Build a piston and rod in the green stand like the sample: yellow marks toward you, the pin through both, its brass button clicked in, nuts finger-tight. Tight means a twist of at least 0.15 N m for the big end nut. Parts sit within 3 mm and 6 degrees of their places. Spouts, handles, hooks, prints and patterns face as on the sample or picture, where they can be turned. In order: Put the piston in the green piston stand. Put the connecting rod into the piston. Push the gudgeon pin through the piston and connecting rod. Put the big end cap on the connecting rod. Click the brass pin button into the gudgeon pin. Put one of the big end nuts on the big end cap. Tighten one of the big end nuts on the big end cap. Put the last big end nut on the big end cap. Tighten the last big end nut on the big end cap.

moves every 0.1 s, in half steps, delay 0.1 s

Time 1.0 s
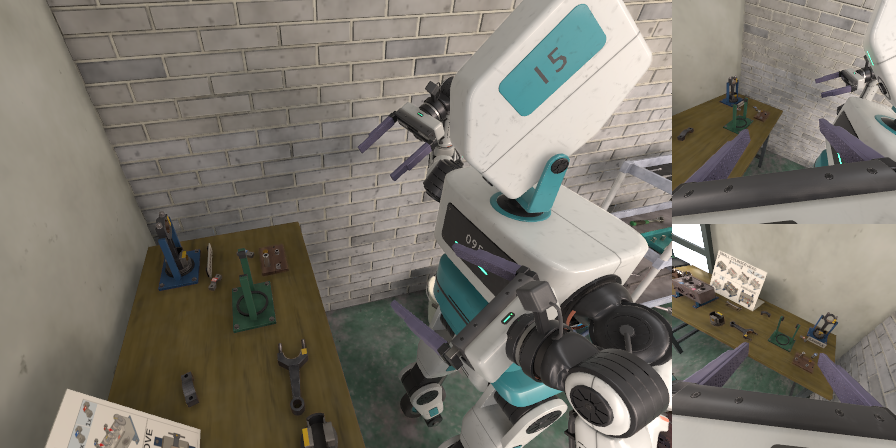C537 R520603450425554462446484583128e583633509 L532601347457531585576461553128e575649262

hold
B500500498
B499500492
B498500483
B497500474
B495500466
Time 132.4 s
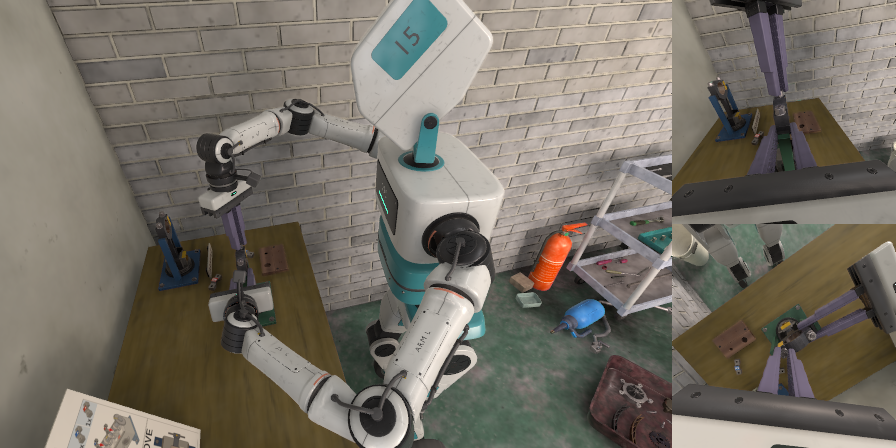C537 R430647419502600494438497422013e467585487 L434659406476535591597500526023e512630303

R500500500501604494500
R500500500501604494500e506482497
R500500500503606494500
R500500502503606494500
R500500502501604494500
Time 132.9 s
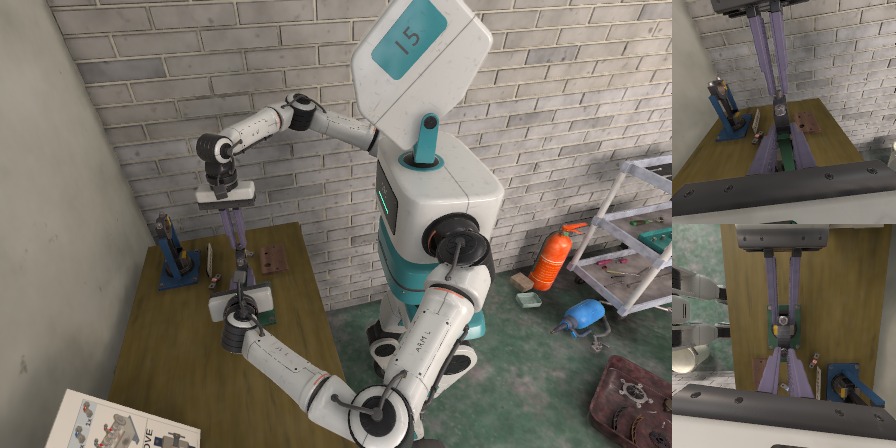C537 R430647419502600494401502510013e469582487 L434659406476535591597500526023e512630303

R500500502501604494500
R500500502503606494500e509480493
R500500500503606494500
R500500500503604494500
R500500500501604494500
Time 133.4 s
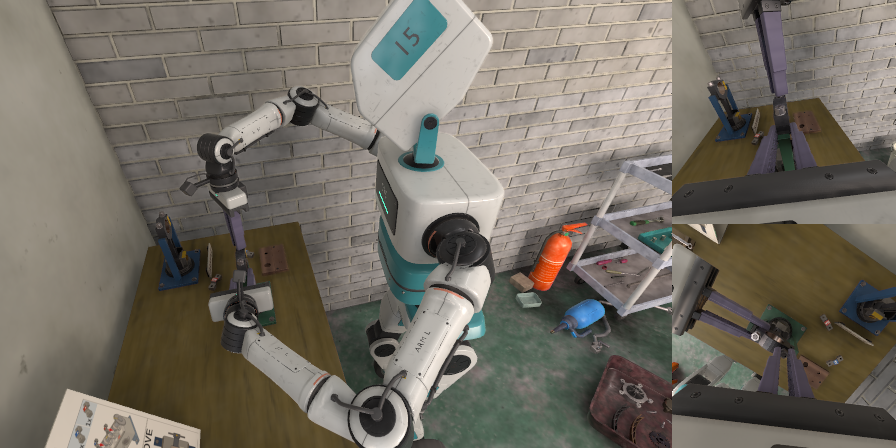C537 R430647419501600495454506589013e471577486 L434659407476535591597500526023e512630303

R500500500501606494500
R502500500503606494500
R502500500503604494500e513476488
R500500500501604494500
R500500500501604494500
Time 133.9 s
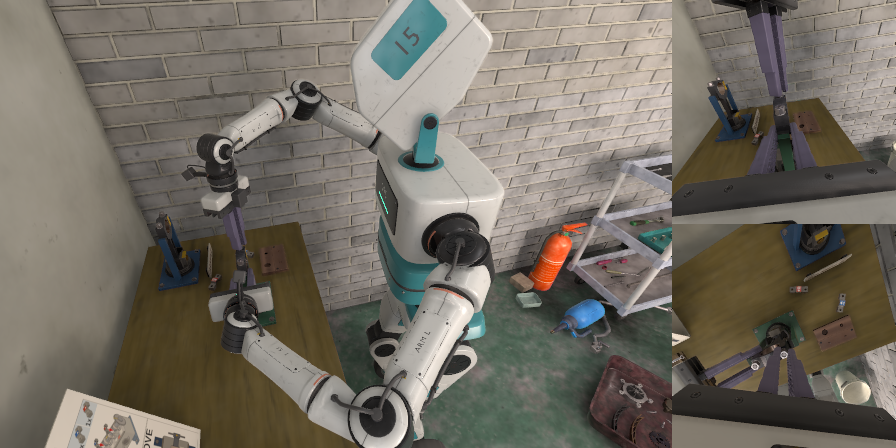C537 R430647419502600494550504587013e473572483 L434659407476535591597500526023e512630303

R500500500503604494500
R500500500503606494500
R500500500503606496500
R500500500503598496510
R500500500501566496509
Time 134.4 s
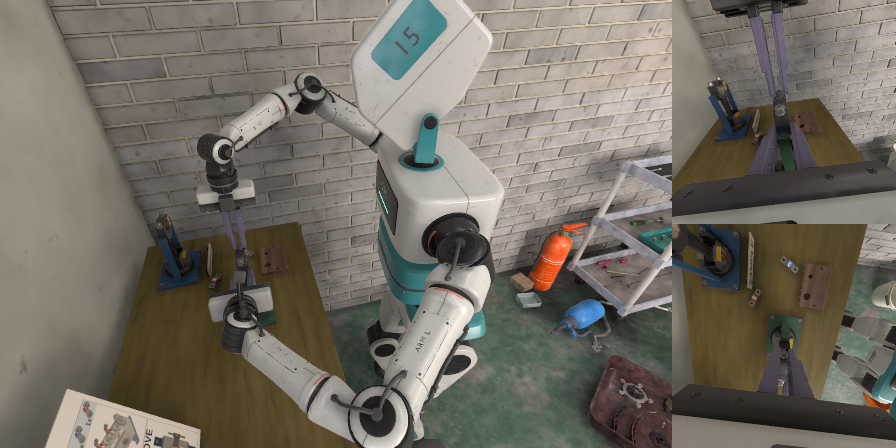C537 R430647419501600494600499507013e476567480 L434659406476535591597500526023e512630303

R500500500502532498500
R502500502502510498500
hold
hold
hold
hold
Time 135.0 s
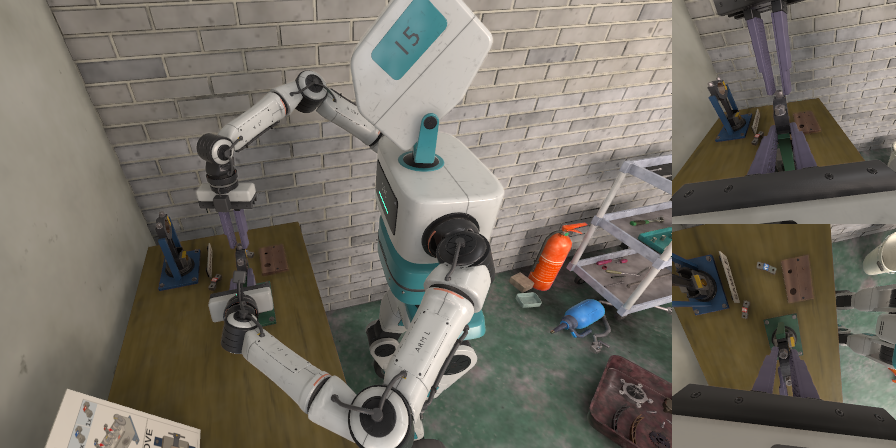C537 R430647419502600495600498493022e477566479 L434659406476535591597500526023e512630303

hold
R500500500498456502500
R500500500499412504500e491512509
R500500500499396506500
R500500500497396506500
R500502500497396504500
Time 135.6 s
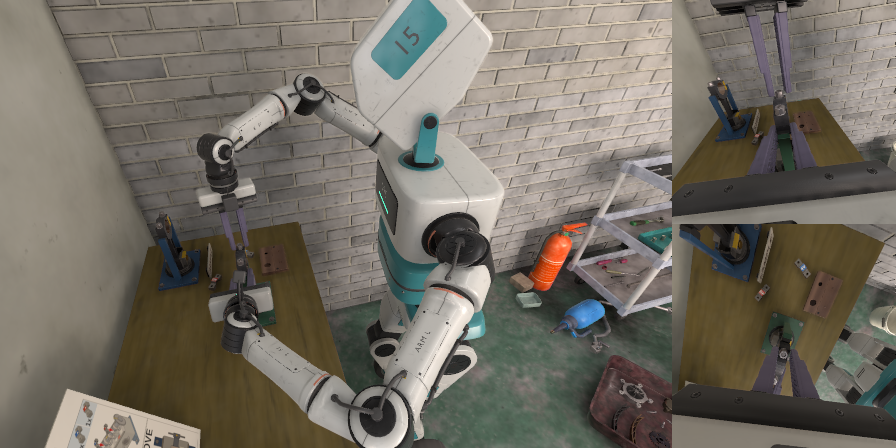C537 R431647419501600495580502561022e474570482 L434659406476535591597500526023e512630303

R498500500499396504500
R500500500499394506500
R500500500497394506500
R500500500497396506500e493514509
R500500500499396504500
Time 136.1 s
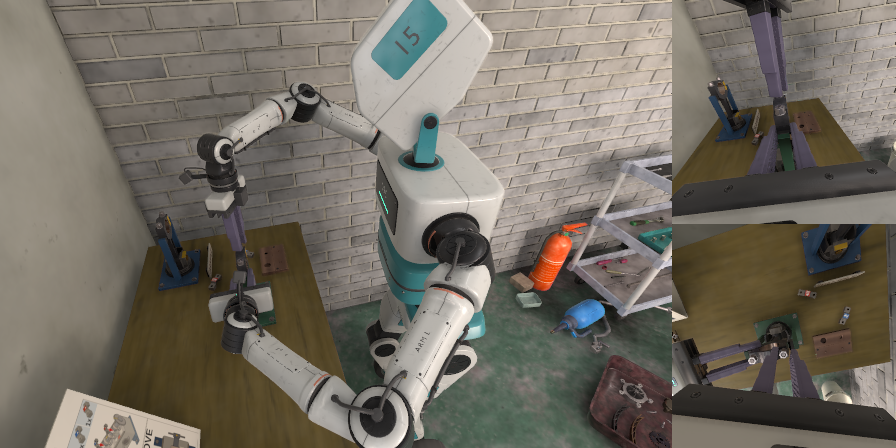C537 R430647419501600494492506600022e471575485 L434659406476535591597500526023e512630303

R500500500499396504500
R498500500497396506500
R500500500497396506500
R500500500499394506500
R500500500499394504500e496510501
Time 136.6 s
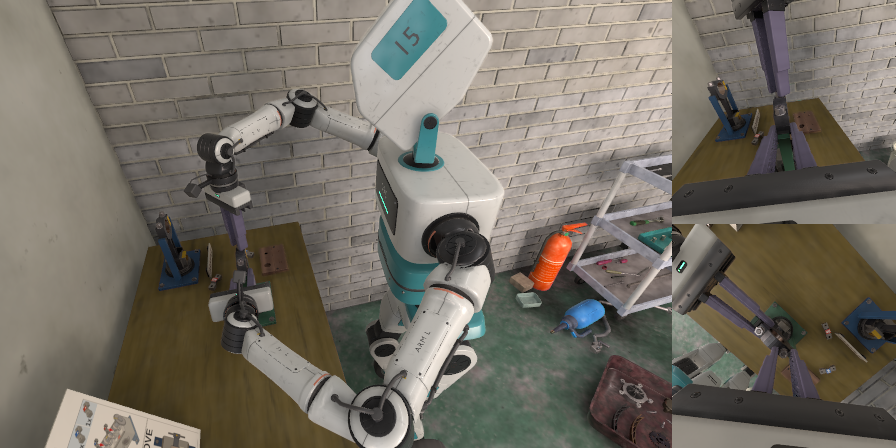C537 R430647419501600494412504547022e469581487 L434659406476535591597500526023e512630303

R500500498499396504500
R500500498499396506500
R500500500497396506500
R500500500497396504500
R500502500499394504500
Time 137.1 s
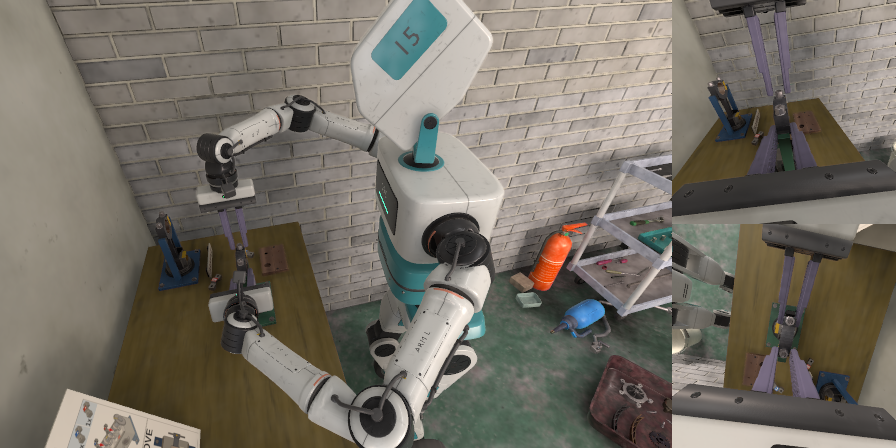C537 R430647419502600494412499452022e468584488 L434659406476535591597500526023e512630303

R500500500499394506500
R500500498499396506500
R500500500499396506500e498506498
R500500500499396504500
R500500500499396506500
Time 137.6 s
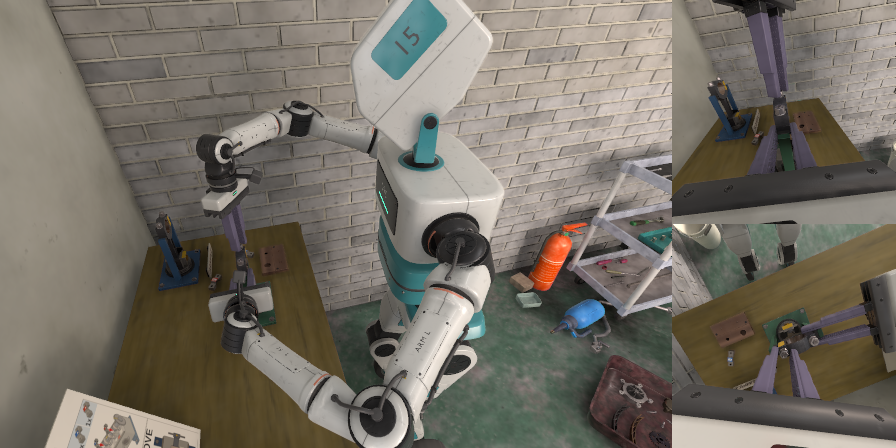C537 R430647419502600495492495400022e467588487 L434659406476535591597500526023e512630303

R500500500499402506478
R500500500498432502500
R500500500498468500500
R500500500500490500500
hold
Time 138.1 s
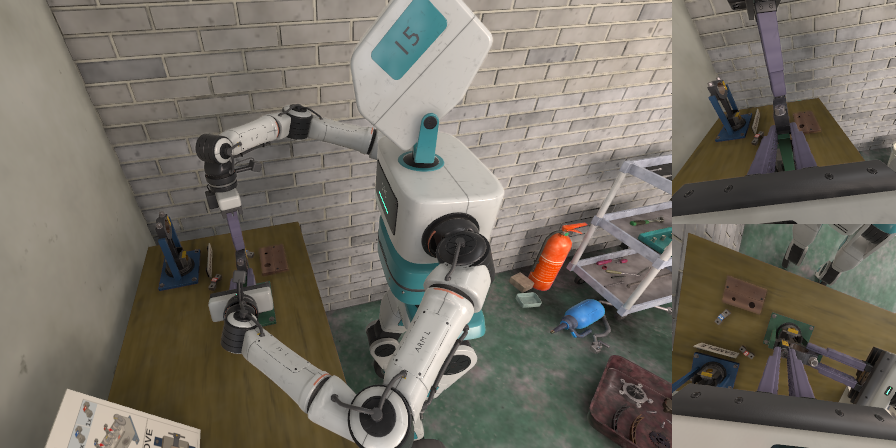C537 R430647419502600494543494410013e466590487 L434659406476535591597500526023e512630303

R500500500
hold
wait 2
R500500500500544498500
R500500500501588496500
R500500500501604494500e504484499
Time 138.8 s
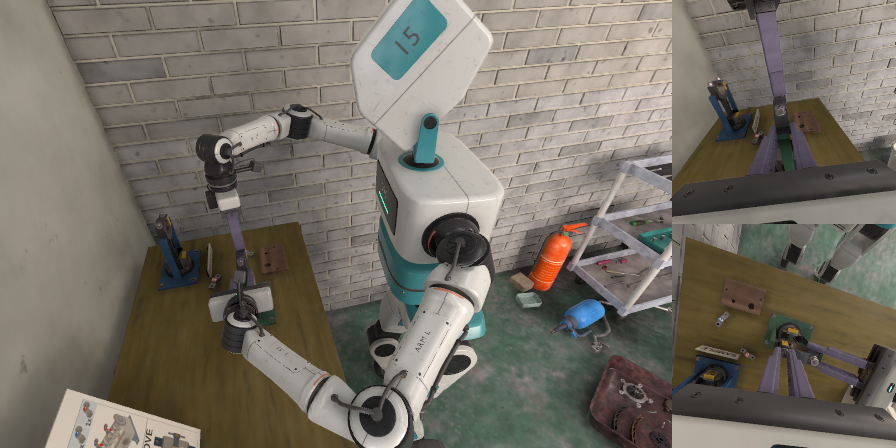C537 R430647419502600494522494403013e466589487 L434659406476535591597500526023e512630303

R500500500501604494500
R500500500501604494500
R500500500501604494500
R500500500503606494500
R500500500503600496500
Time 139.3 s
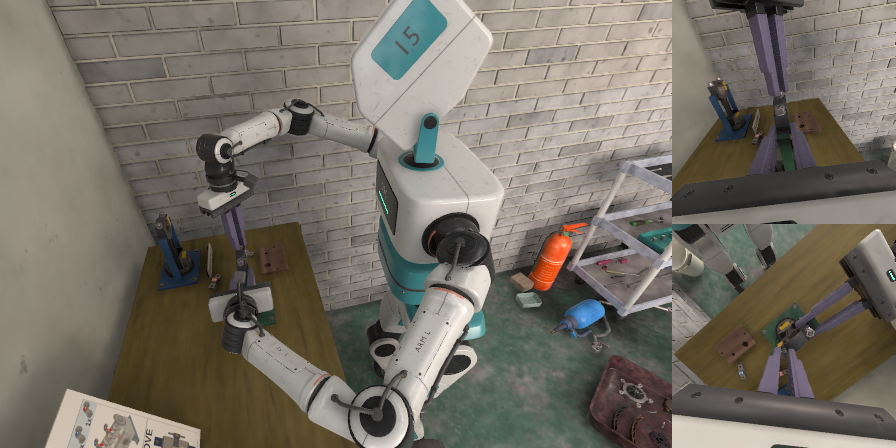C537 R430647419502600494430497428013e467585487 L434659406476535591597500526023e512630303

R500500500501576496500e506484499
R500500500500550498500
R500500500500536498500
R500500500502534498500
R500500500502534498500
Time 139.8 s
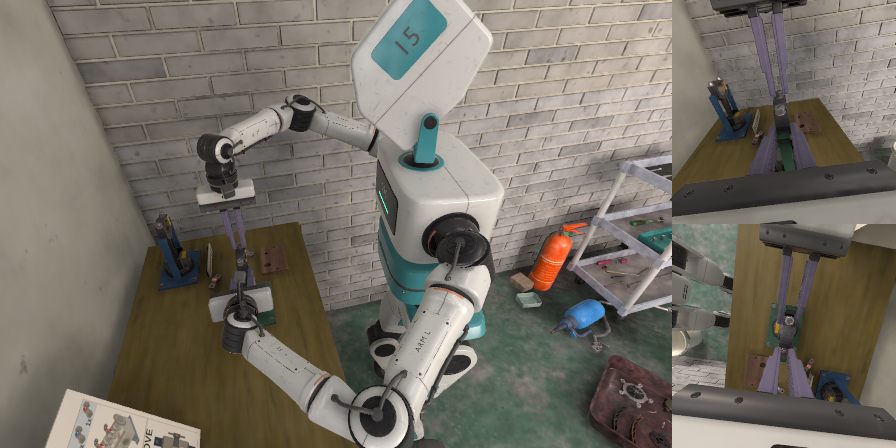C537 R430647419502600494402500479013e468583487 L434659406476535591597500526023e512630303

R500500500502540498500
R500500502501564496500
R500500502501584494500
R500500500501572496500
R500500500502550498500
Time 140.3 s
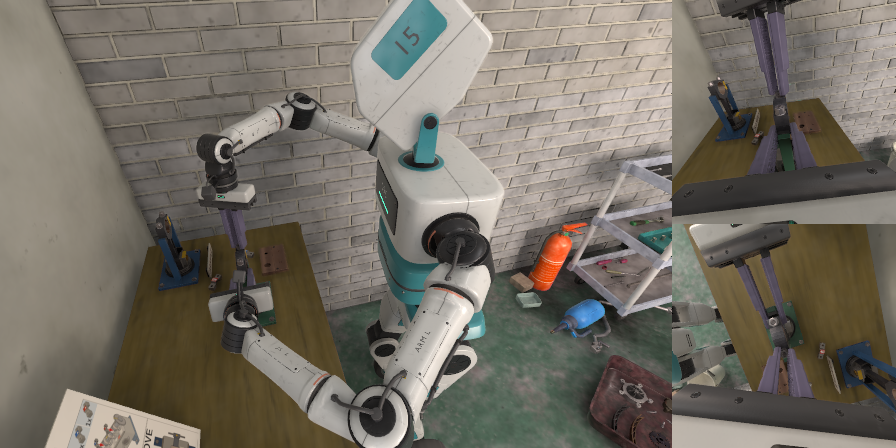C537 R430647419502600494406503535013e469581487 L434659407476535590597500526023e512630303

R500500500500538498500
R500500500500534498500
R500500500500534498500
R500500500501538496500
R500500500501564496500e507484493
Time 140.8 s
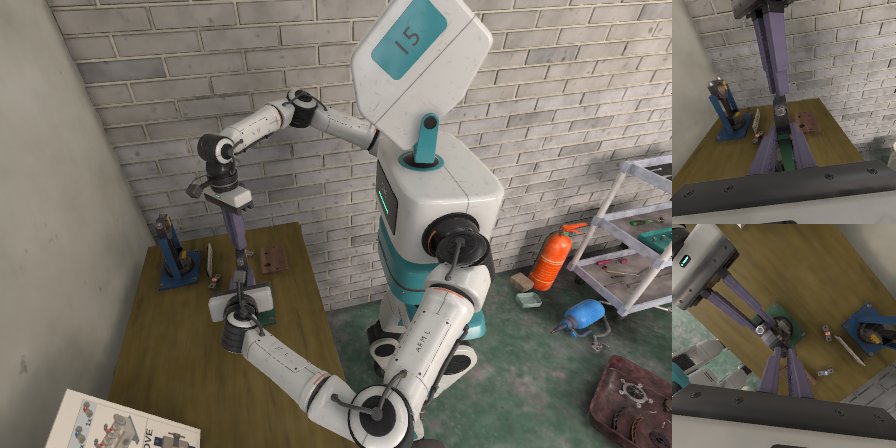C537 R430647419501600494425504566013e470580486 L434659406476535591597500526023e512630303

R500500500501590494500
R500500500501602494500
R500500500501604494500
R500500500503604496500
R500500500503604494500
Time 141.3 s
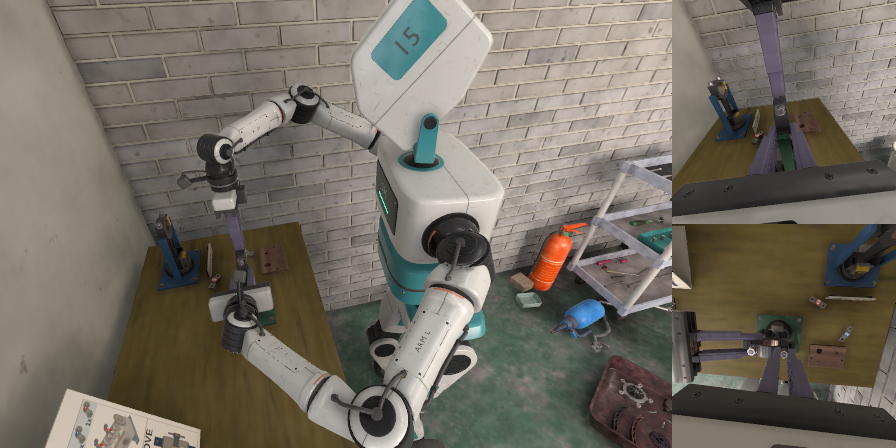C537 R430647419502600494502506600013e472575485 L434659407476535590597500526023e512630303

R500500500501606494500e513476488
R500500500501606496500
R500500500503604496500
R500500500503604494500
R500500500503604494500
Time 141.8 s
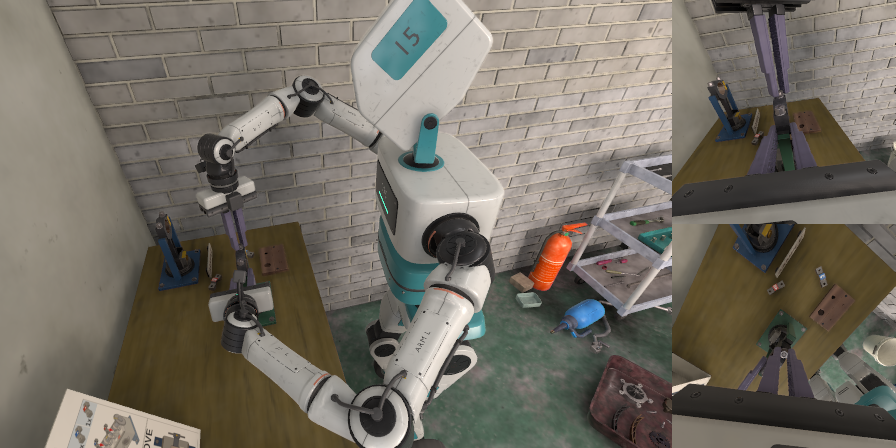C537 R430647419501600494585502552013e475569482 L434659406476535591597500526023e512630303

R500500502503598494510
R500500502501566496509
R500500500502532498500
hold
hold
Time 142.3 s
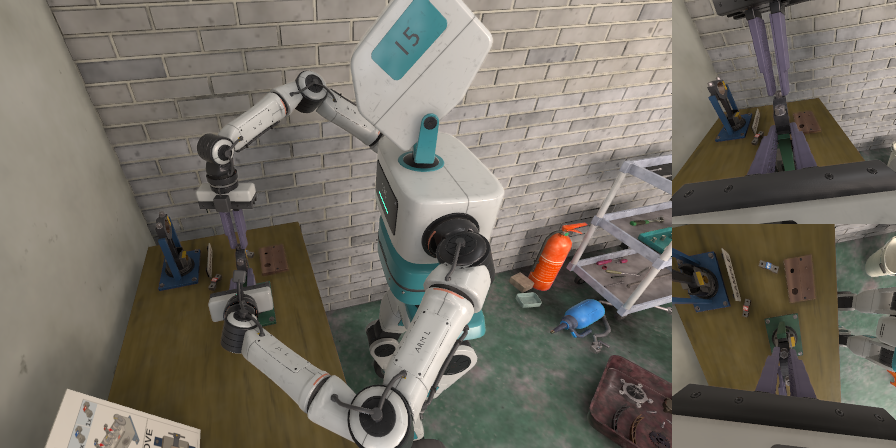C537 R430647419501600495600498493023e477567479 L434659406476535591597500526023e512630303

R500500500500500500500
hold
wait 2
R500500500498456502500
R500500502499412504500
R500500502499396504500
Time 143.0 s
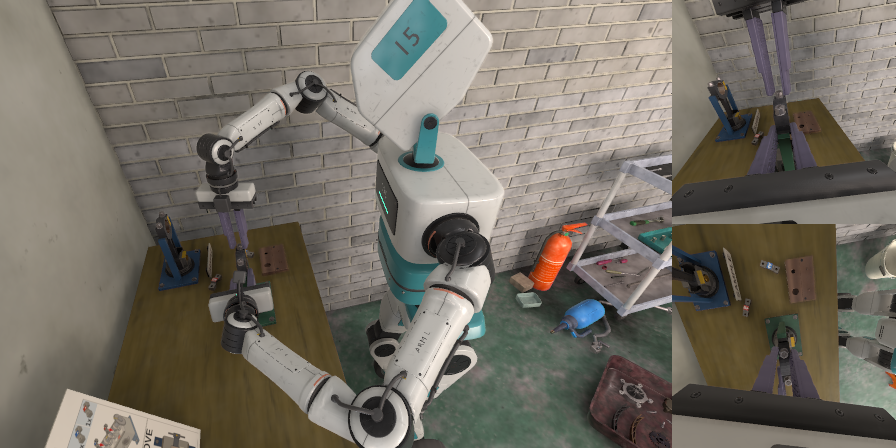C537 R430647419502600494599499515022e475569481 L434659406476535591597500526023e512630303

R500500500499396506500
R500500498497396506500
R500500500497394504500e491514509
R500500500499394504500
R500500500499396506500
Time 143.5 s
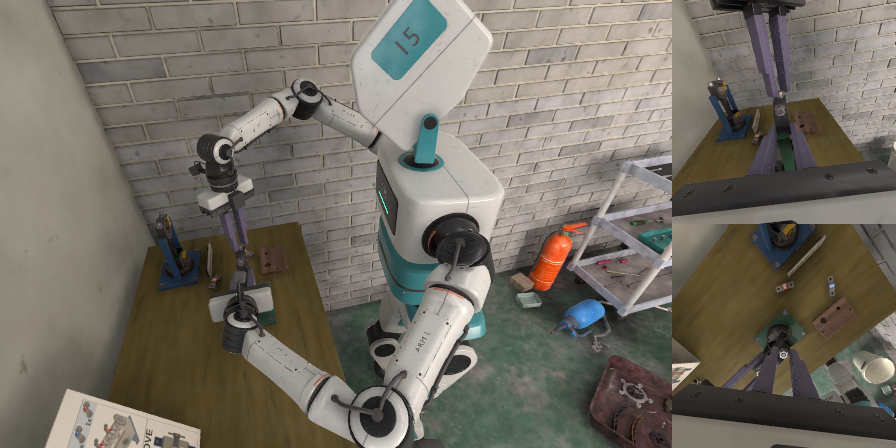C537 R430647419502600494541504591022e472573484 L434659406476535591597500526023e512630303

R500500500497396506500
R500500502497396506500
R500500502499396506500
R500500498499394506500
R498500498499394504500
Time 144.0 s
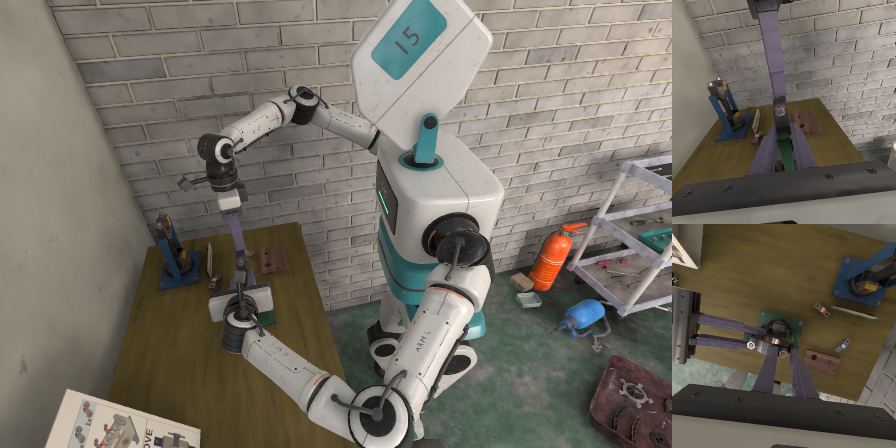C537 R430647419501600495446505584022e470579486 L434659406476535591597500526023e512630303

R498500500499396504500e494514503
R500500500497396504500
R500500500497396506500
R500502500499396506500
R500500500499394506500
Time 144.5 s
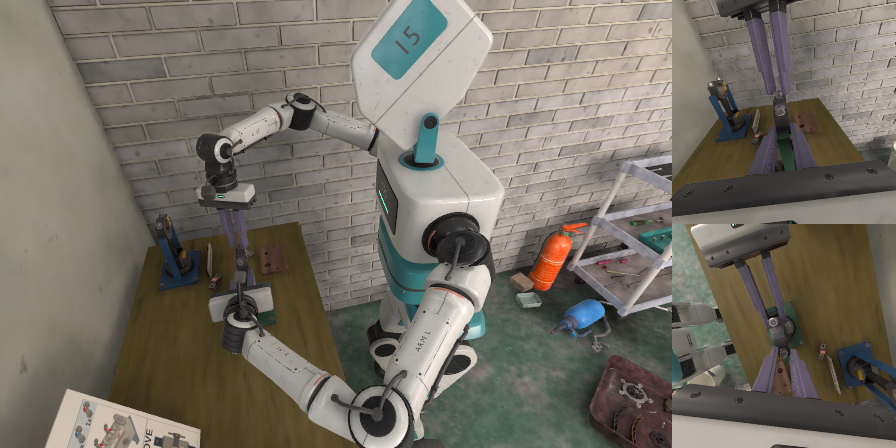C537 R430647419501600494400501500022e468583487 L434659406476535591597500526023e512630303

R500500498499394504500e498510498
R500500500499396504500
R500500500499396506500
R500500500497396506500
R500500500499396506500
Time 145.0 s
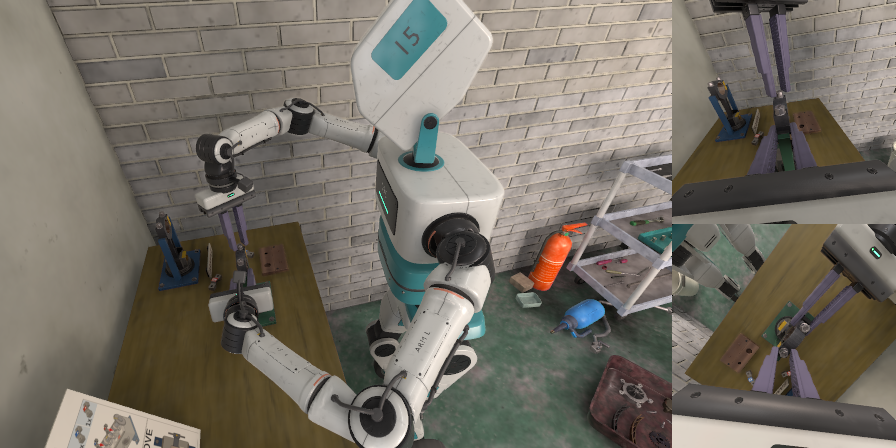C537 R430647419502600494446496416022e467587488 L434659406476535591597500526023e512630303

R500500500499394504500
R500500498499394504500
R502500500499402506478e498504500
R502502500499434504500
R500500500500470502500
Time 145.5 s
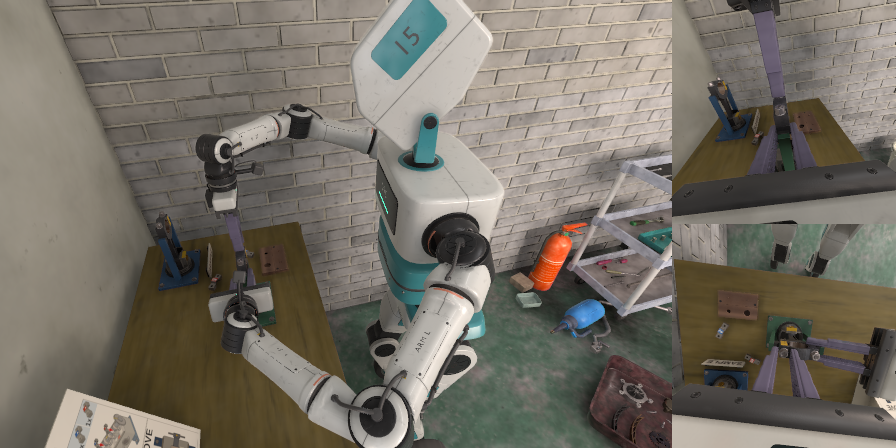C537 R430647419502600495536494407022e466589488 L434659406476535591597500526023e512630303

R498500500500490500500
hold
R500500500
hold
hold
hold
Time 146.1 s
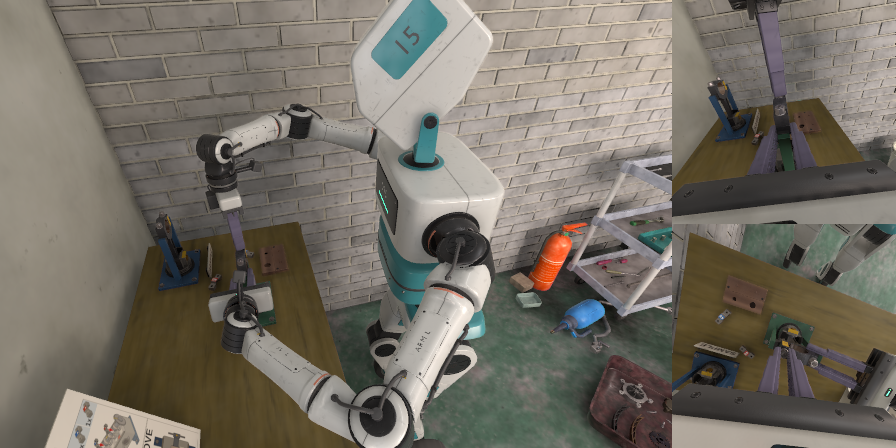C537 R430647419502600495543494410013e466589487 L434659406476535591597500526023e512630303

R500500500500544498500
R500500500501588496500
R500500500501604494500
R498500500501600494500
R498500500501574496500e504488497
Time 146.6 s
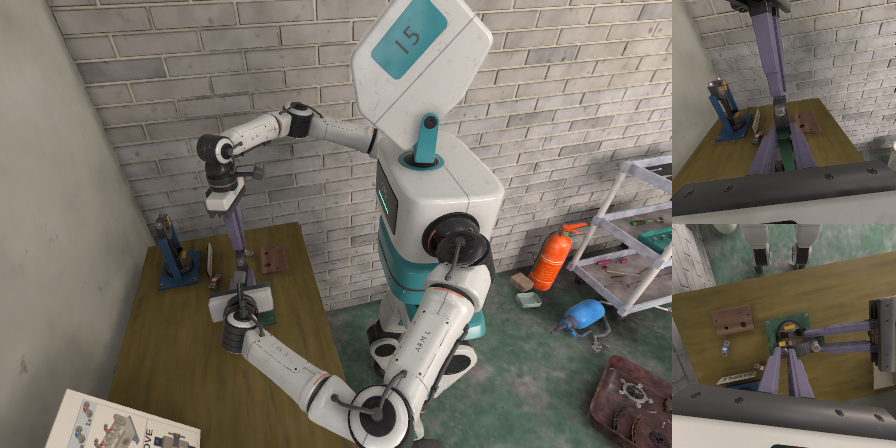C537 R430647419502600494474495404013e466588487 L434659406476535591597500526023e512630303

R500500500502548498500
R500500500502538498500
R500500500500536498500
R498500502500534498500
R500500502502538498500
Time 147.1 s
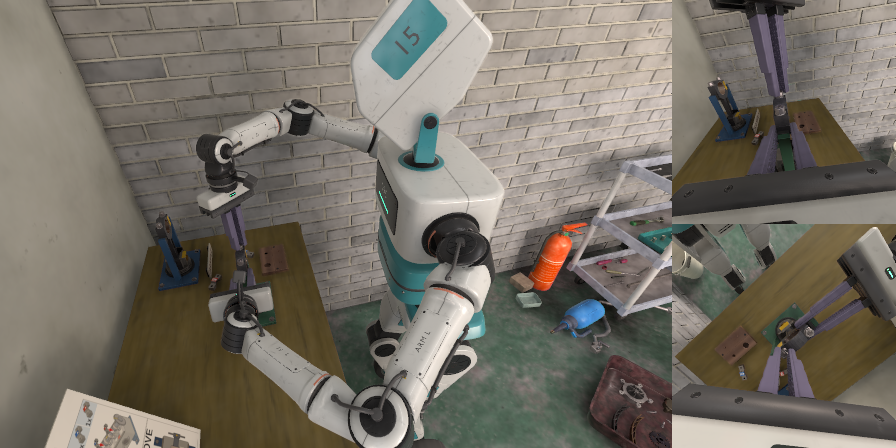C537 R430647419502600494439497421013e467586487 L434659406476535591597500526023e512630303

R500500500502564498500
R500500500501590496500
R500500502501602494500e506482497
R500500502503600494500
R500500502503576496500
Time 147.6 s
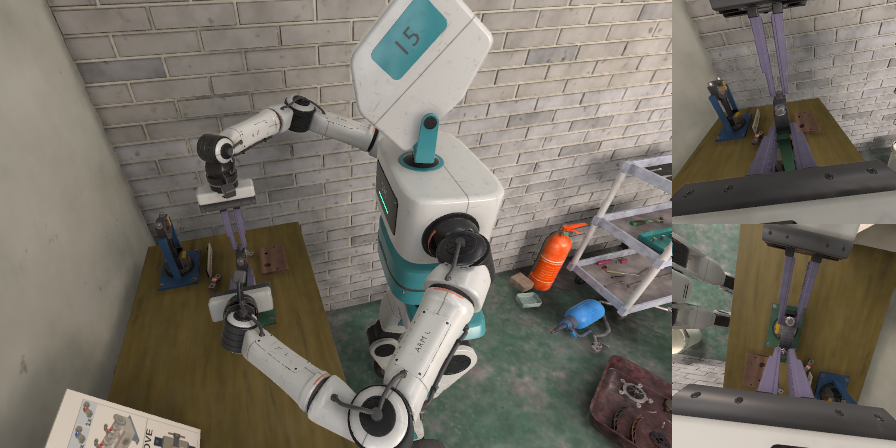C537 R430647419502600494401501488013e468583487 L434659407476535591597500525023e512630303

R500500500500500500500 L500500500500500500500
hold
hold
hold
hold
R500500500500502500500
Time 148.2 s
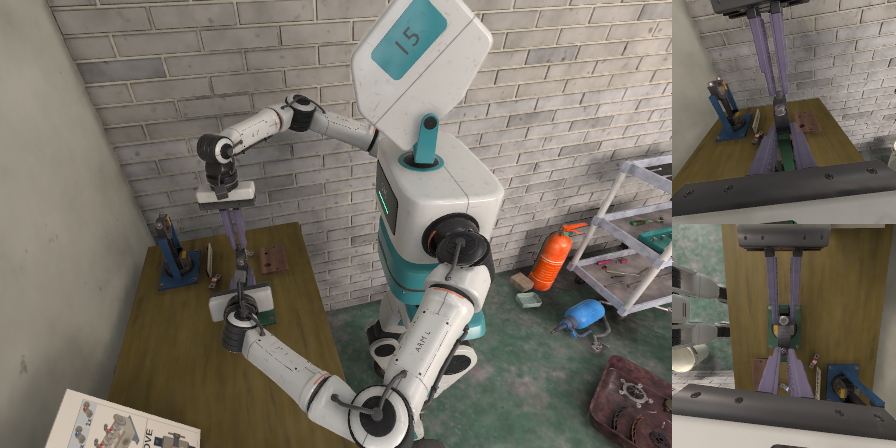C537 R430647419502600494401501489013e468583487 L434659407476535590597500526023e512630303

R500500500500516498500
R500500500500532498500
R500500500502540498500
R500500500502538498500
R500500500500522498500
